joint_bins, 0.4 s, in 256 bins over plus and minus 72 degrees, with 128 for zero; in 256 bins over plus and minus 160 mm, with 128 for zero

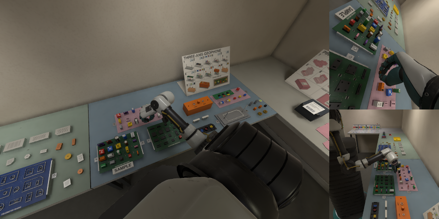R joints 4 22 104 48 -76 -56, 450 -266 74, 18 -7 -98, 52 85 3, 7, tips 15 35 124, 24 57 125, 6 57 125, -10 43 56, -22 42 51. Torso joints 445. Base. Head -41 52. Camera 47 -54 737, 47 -41 -78, -66 -75 0

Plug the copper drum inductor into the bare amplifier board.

108 159 137 175 119 83 0 128 128 128 128 128 128 128 128 128 128 128 128 128 128 128 128 128 128 128 128 128
